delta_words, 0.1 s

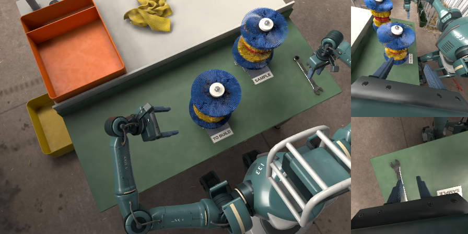R 630 1149 558, 9 97 -22, -91 -1 -42, 36. L -19 938 273, 77 58 25, 31 0 -95, 79. Base. Camera 1279, 0 96 29, 100 0 0

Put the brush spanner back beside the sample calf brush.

R left 16 up 32 near 8 tipaway 0 L right 0 B500500500
